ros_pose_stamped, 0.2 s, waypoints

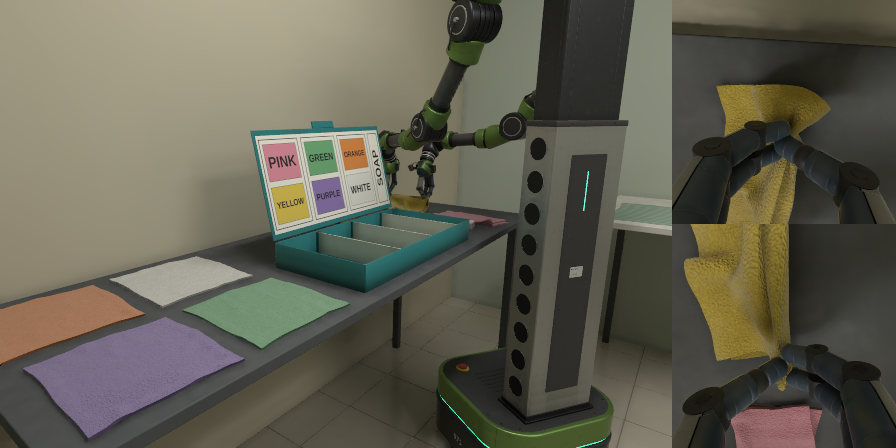R 526 120 67, 1 -1 -100, 53 -85 2, 0, tips 0 -6 142, 12 7 144, -12 8 144. L 675 216 65, 2 4 -100, 52 -85 -2, 0, tips 0 1 140, 12 -3 144, -12 -7 145. Base. Camera -1161 1046 399, 93 -29 -23, -30 -95 0
right_pose: {position: {x: 0.5258, y: 0.1203, z: 0.0670}, orientation: {x: 0.962, y: 0.273, z: 0.005, w: 0.008}}
right_gripper: {position: 0.0000}
right_thumb: {thumb_x: 0.0000, thumb_y: -0.0057, thumb_z: 0.1416}
right_index: {index_x: 0.0115, index_y: 0.0067, index_z: 0.1439}
right_middle: {middle_x: -0.0115, middle_y: 0.0078, middle_z: 0.1441}
left_pose: {position: {x: 0.6752, y: 0.2164, z: 0.0647}, orientation: {x: -0.962, y: -0.273, z: -0.015, w: 0.015}}
left_gripper: {position: 0.0000}
left_thumb: {thumb_x: 0.0000, thumb_y: 0.0009, thumb_z: 0.1401}
left_index: {index_x: 0.0115, index_y: -0.0035, index_z: 0.1437}
left_middle: {middle_x: -0.0115, middle_y: -0.0071, middle_z: 0.1452}
base: {forward: 0.0000, left: 0.0000, turn_left: 0.000}

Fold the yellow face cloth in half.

right_pose: {position: {x: 0.5353, y: 0.1032, z: 0.0514}, orientation: {x: 0.962, y: 0.273, z: 0.004, w: 0.009}}
right_thumb: {thumb_x: 0.0000, thumb_y: 0.0150, thumb_z: 0.1294}
right_index: {index_x: 0.0115, index_y: -0.0106, index_z: 0.1353}
right_middle: {middle_x: -0.0115, middle_y: -0.0099, middle_z: 0.1351}
left_pose: {position: {x: 0.6870, y: 0.2005, z: 0.0505}, orientation: {x: -0.962, y: -0.273, z: -0.018, w: 0.015}}
left_thumb: {thumb_x: 0.0000, thumb_y: -0.0169, thumb_z: 0.1289}
left_index: {index_x: 0.0115, index_y: 0.0118, index_z: 0.1354}
left_middle: {middle_x: -0.0115, middle_y: 0.0123, middle_z: 0.1347}
